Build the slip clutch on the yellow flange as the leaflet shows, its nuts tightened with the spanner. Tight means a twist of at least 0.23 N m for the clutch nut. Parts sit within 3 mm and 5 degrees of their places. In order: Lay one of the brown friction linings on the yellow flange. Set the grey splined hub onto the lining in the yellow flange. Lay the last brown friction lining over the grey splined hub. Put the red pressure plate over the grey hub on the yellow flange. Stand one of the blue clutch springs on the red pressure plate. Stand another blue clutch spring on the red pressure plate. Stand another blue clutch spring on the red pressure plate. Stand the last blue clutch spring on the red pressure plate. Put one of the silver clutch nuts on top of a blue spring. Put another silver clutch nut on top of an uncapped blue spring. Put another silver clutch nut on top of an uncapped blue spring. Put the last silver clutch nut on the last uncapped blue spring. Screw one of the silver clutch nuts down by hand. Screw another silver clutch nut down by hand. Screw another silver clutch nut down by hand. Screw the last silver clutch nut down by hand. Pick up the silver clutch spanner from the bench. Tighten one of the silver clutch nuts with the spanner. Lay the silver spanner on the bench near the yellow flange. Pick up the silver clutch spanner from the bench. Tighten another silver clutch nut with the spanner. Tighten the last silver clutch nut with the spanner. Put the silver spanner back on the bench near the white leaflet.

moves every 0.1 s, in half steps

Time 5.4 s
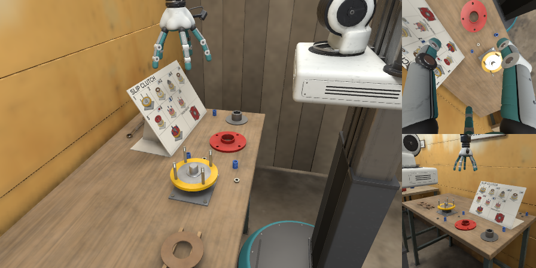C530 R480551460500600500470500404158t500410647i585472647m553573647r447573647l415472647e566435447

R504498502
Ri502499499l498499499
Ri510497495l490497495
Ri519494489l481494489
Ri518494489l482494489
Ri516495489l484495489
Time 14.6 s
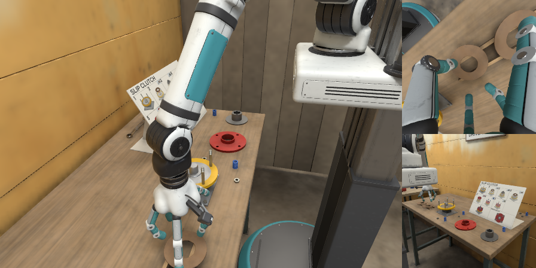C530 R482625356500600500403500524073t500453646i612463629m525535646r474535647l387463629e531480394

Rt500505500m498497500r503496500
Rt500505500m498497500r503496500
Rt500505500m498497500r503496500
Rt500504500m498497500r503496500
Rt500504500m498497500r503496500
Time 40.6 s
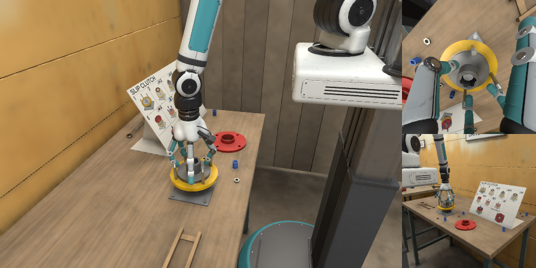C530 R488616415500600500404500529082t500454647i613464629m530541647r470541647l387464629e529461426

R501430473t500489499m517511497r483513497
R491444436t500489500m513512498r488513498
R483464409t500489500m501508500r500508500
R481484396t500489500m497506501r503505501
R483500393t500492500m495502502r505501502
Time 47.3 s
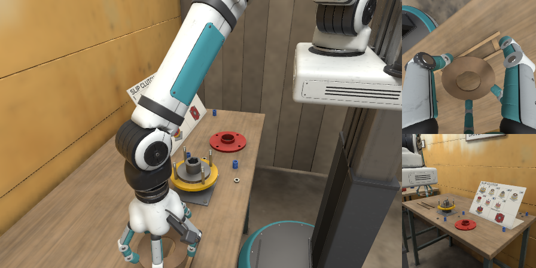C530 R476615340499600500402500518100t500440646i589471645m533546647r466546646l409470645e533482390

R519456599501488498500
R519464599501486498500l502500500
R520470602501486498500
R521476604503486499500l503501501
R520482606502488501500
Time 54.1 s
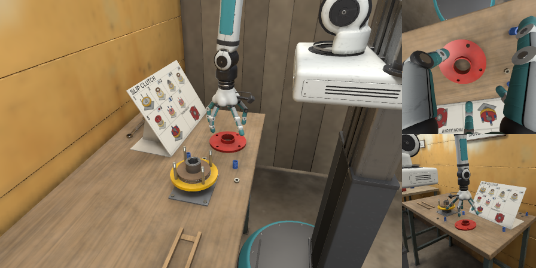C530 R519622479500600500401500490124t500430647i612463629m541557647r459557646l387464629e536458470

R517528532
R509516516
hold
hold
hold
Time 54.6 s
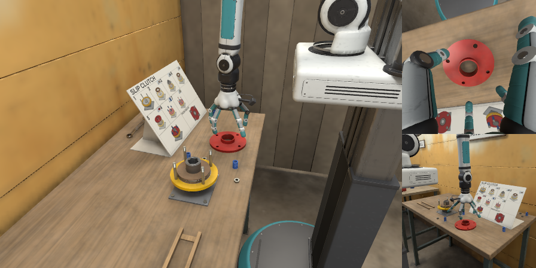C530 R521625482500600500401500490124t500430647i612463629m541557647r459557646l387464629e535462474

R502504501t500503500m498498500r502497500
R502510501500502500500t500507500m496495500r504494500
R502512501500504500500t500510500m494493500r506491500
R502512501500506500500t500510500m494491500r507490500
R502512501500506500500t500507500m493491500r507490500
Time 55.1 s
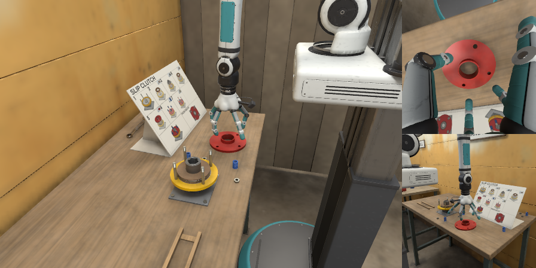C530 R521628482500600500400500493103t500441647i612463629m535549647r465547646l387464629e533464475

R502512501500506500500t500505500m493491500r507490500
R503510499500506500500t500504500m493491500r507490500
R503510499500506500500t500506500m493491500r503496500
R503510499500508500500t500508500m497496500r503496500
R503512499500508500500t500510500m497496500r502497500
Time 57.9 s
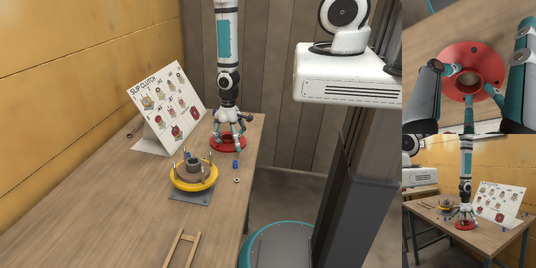C530 R521640482500600500400500504059t500462647i613463629m522530647r478530647l387464629e526476479

Rt500505500m497496500r503496500
Rt500500499m497496500r502498500
Rt500506498m498497499r503496499
Rt500515494i498501502m493490495r508490495l504501504
Rt500524490i495502505m488484492r512484492l506502505
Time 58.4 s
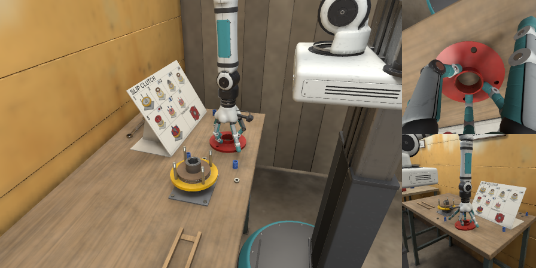C530 R521640482500600500400500504053t500465647i612463630m520528647r480528647l388464630e526476479

Rt500525488i493502506m487483490r513482490
Ri493502506m488483491l506502505
R502496501t500524489i494502505l506502505
R502494501i494502505r513482491l506502505
R502488501l506502504
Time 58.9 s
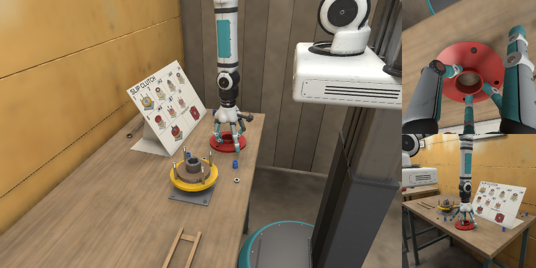C530 R521640482500600500400500504052t500466646i603466638m519527646r480528646l398467638e526476479

R502482501i496501503l506502504
R502474501l506502504
R503466499l507502504
R501450498
R497440496500502500500
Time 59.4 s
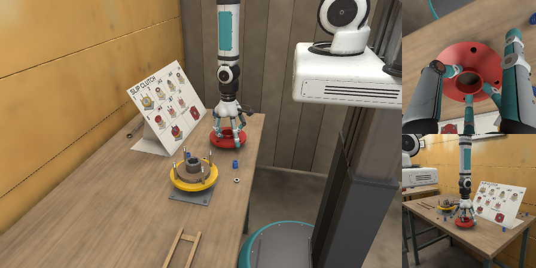C530 R521633482500600500400500504052t500466646i600467640m520527646r480528647l407470643e529470477

R493432487500504500500r512481490l503501501
R491426475500504500500
R483418459500506500500l503501501
R475416446500508500500
R467424435500508500500
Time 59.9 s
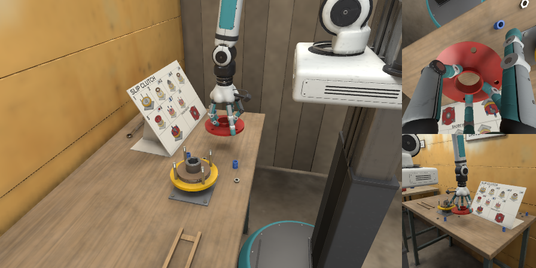C530 R516614471500600500400500510052t500466646i600467640m520527646r480528647l410471645e538454464

R464434428500508500500
R460442422499510502500
R459450416499510502500
R458460414498510499500
R456468413498510499500
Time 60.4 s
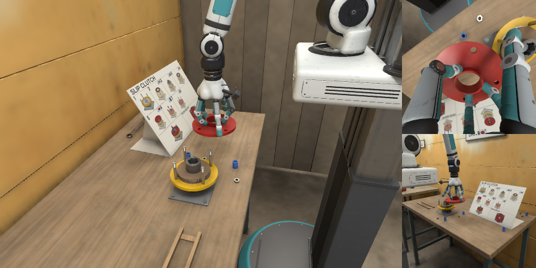C530 R505602448501600501402501519052t500466646i600467640m520527646r480528647l410471645e545446447

R454476412499508502500
R455482410499508502500
R457490411497508501500
R456498413497508501500
R461504424497508501500
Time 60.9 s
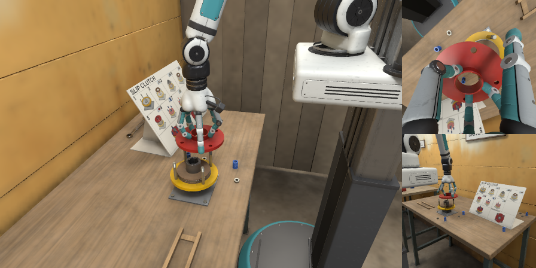C530 R493601424500600501404500526052t500466646i600467640m520527646r480528647l410471645e542448434

R468508437
R478514456499504502500
R486514472
R495506488
R499496497
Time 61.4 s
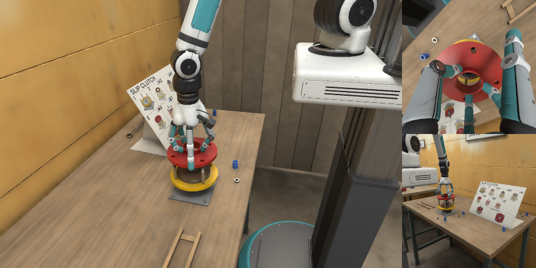C530 R488606415500600500404500529052t500466646i600467640m520527646r480528647l410471645e536454428

hold
hold
R504500502500502500500
R504508502
R502508501
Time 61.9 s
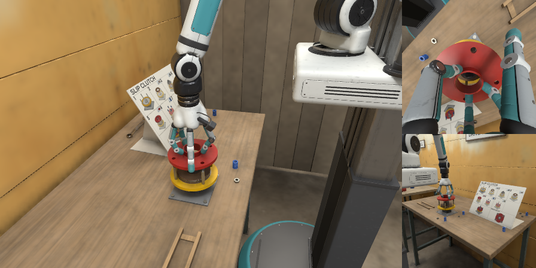C530 R488608415500600500404500530052t500466646i600467640m520527646r480528647l410471645e535455427

R502504501
R502502501
R504504502
R504506502
R504510502
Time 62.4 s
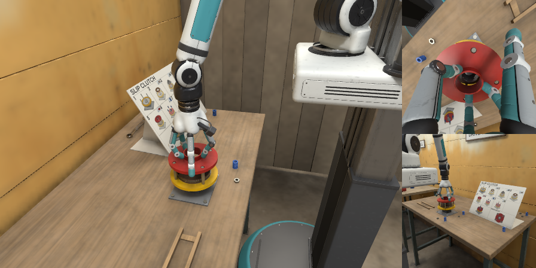C530 R488612415500600500404500530052t500466646i600467640m520527646r480528647l410471645e532457427

R502512501
R502514501
R504518502
R504522502
R504520502
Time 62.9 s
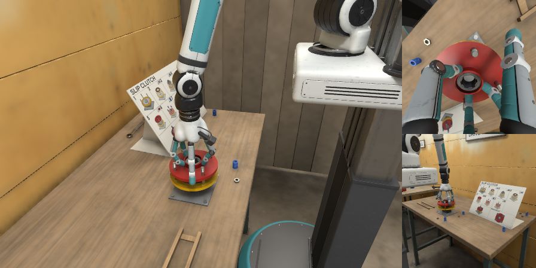C530 R488619415500600500404500530052t500466646i600467640m520527646r480528647l410471645e528462425

R502512501
R502502501
R504498502
hold
hold
R504506502t500512496m494490496r506490496
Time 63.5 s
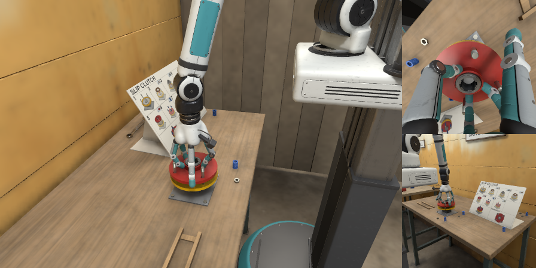C530 R488621415499600501404499530052t500466646i600467640m519528646r480528647l410471645e527464425

R504508502t500501500m500499500r500499500
R504506502t500499500m501500500r499500500
R504504502m501501500r499501500
Rt500499500
Rm502501500r499501500
R504500502t500495500i501500499m504504500r496504500l498500499
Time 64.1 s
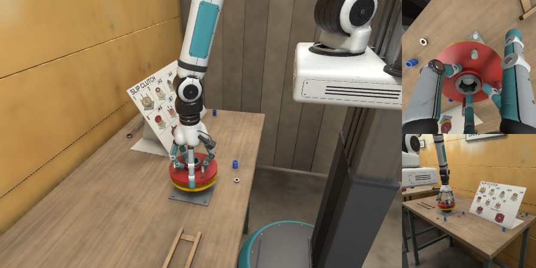C530 R488622415500600500405499530055t500464647i600467640m519529647r480530647l410471645e526465425

R504498502t500493500i506498495m507506500r494506500l489496494
Rt500492500i505499496m508506500r493506500l484495491
Rt500497500i512496490m508505500r493505500l485495490
Rt500501500m507503500r493503500l488496491
Rt500502500i509497493m507502500l491497493
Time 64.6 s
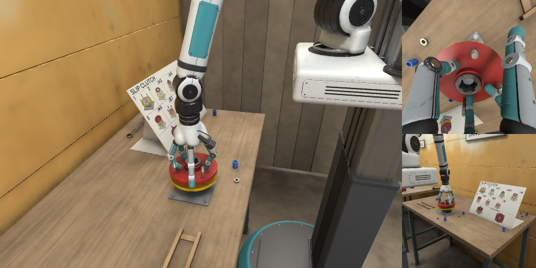C530 R488622415500600500404500530071t500457647i604466636m524536646r477536646l394466635e526465425

Rm506500500
Ri504499497r495499500l497499497
R504490500i504499496m504498500r495498500
R504476500m504497500r495497500l497499497
R506456501i504499496m503496500l498499498
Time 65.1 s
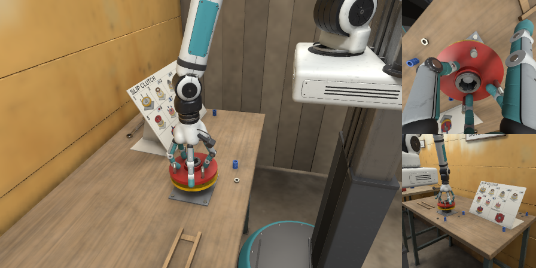C530 R488620415500600500404500530073t500458647i609464632m526538646r474537646l390464632e527463425

R505440503i503499498m503495500r497496500
R494450503m502495500l497499497
R475478509i503499497m498498500r502499500
R471498512m496500500r504500500
R483500507
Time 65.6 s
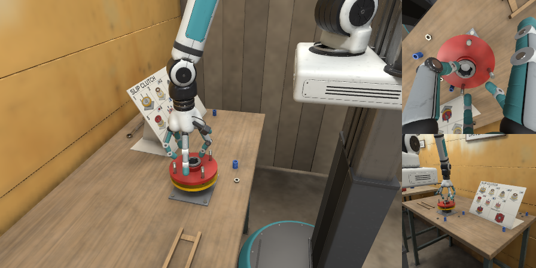C530 R484611416500600500404500530070t500458647i612463630m527533646r473534646l389464631e531459428

hold
hold
Rr501500500
hold
hold
Rt500493502i496501503m503506502r496506502l502501501
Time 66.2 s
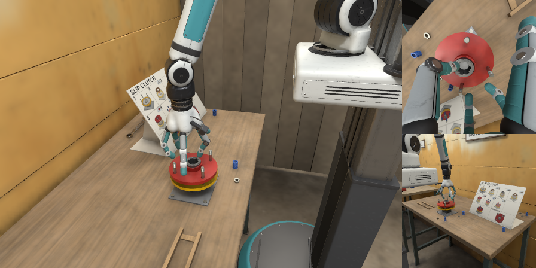C530 R483611416500600500404500530068t500458647i613463629m525534646r475534646l389464631e531459428

Rt500478504i488504509m512518504r487518504l510503508
R504498502t500464502i479507514m522531502r479530502l520506513
Rt500460498i477507514m524533499r477531499l521507512
Ri483506510m517524496r483524496
hold
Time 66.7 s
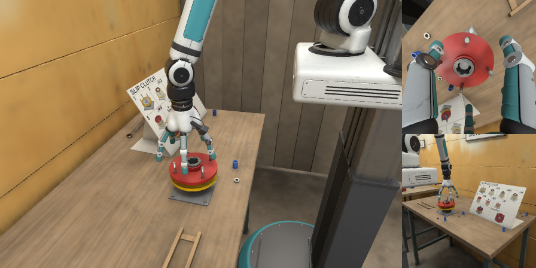C530 R483611416500600500404500530158t500413648i588471645m551570648r449570648l414472647e531459428

Rt500495499m503504498r496505498
Rt500498499
Rt500503500i498500500m500499500r500499500l501500500
R494494511500502500500t500510500i495501500m498496500r503496500l504501500
R484488521t500512500i493502500m496494500r505494500l508502500
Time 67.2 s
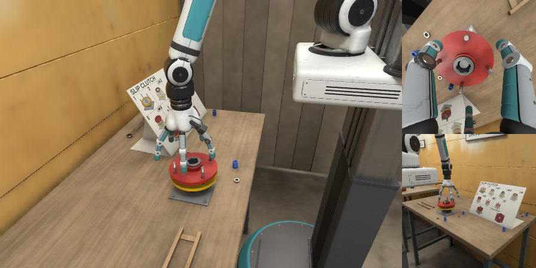C530 R482610418500600500405500530155t500416647i582473647m551570647r449570647l417473647e531459428

R473486538500502500500t500510500i491503500m494492500r506492500l510503500
R468488555500504500500t500507500i490503500m494492500r506492500l510504500
R471496575500506500500t500505500i490503500m493491500r506491500l510504500
R479506593499506502500t500504500i490503500m494491500r506491500l510504500
R497522598499506502500t500504500i490504500m494491500r506491500l510503500
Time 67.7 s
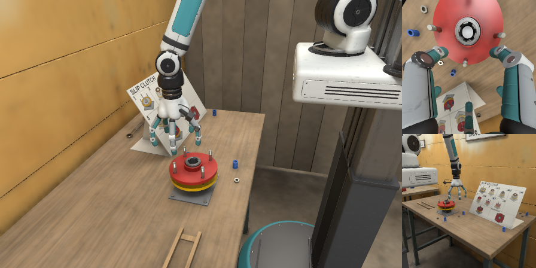C530 R474610437500600500406500534126t500427647i568478647m542557647r458557647l433478647e528460438

R515536594500506500500t500505500i490504500m494491500r506491500l511503500
R526546578502506501500t500506500i490504500m493491500r506491500l511503500
R529548559502506501500t500507500i490503500m493491500r507491500l511503500
R526546537t500508500i489503500m493491500r507491500l511504500
R518540521500502500500t500509500i489503500m493491500r507491500l511504500
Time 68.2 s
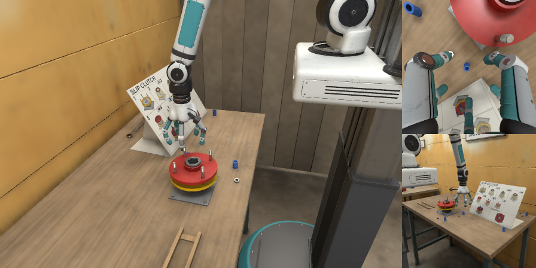C530 R480623453500600500408500538099t500437647i553483647m532544647r468544647l448483647e523467449

R510524510t500509500i489504500m493491500r507491500l511504500
R504506505502502501500t500509500i489504500m493490500r507490500l511504500
Rt500509500i489504500m493490500r507490500l511504500
Rt500510499i488504499m493490499r507490499l512504499
Rt500510499i488504499m493490499r507490499l512504499
